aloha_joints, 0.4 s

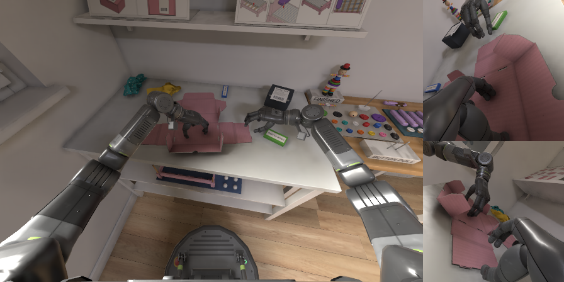R joints 48 40 -33 75 113 -62 -70, 569 -183 45, 18 51 -84, 28 79 54, 40, tips 15 19 124, 24 74 125, 7 74 125, -10 40 66, -22 39 60. L joints 56 22 -40 83 66 -79 -32, 553 71 17, 1 1 -100, -35 94 0, 68, tips 15 -7 124, 23 -91 125, 6 -89 124, -10 -41 65, -22 -39 58. Torso joints 216. Base. Head 0 46. Camera 128 -2 514, 61 0 -79, 0 -100 0
[0.980, 0.381, -0.706, 1.447, 1.144, -1.371, -0.562, 0.71, 0.015, -0.007, 0.124, 0.023, -0.091, 0.125, 0.006, -0.089, 0.124, -0.010, -0.041, 0.065, -0.022, -0.039, 0.058, 0.830, 0.702, -0.576, 1.313, 1.974, -1.090, -1.218, 0.41, 0.015, 0.019, 0.124, 0.024, 0.074, 0.125, 0.007, 0.074, 0.125, -0.010, 0.040, 0.066, -0.022, 0.039, 0.060, 0.216, 0.000, 0.000, 0.000, -0.001, 0.798]

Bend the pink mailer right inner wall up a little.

[0.960, 0.381, -0.717, 1.431, 1.139, -1.363, -0.580, 0.78, 0.015, -0.002, 0.124, 0.024, -0.091, 0.125, 0.006, -0.092, 0.125, -0.010, -0.041, 0.065, -0.021, -0.040, 0.058, 0.828, 0.671, -0.590, 1.281, 1.966, -1.083, -1.251, 0.41, 0.016, 0.019, 0.124, 0.023, 0.074, 0.125, 0.007, 0.074, 0.125, -0.010, 0.040, 0.066, -0.021, 0.039, 0.060, 0.215, 0.000, 0.000, 0.000, 0.000, 0.798]
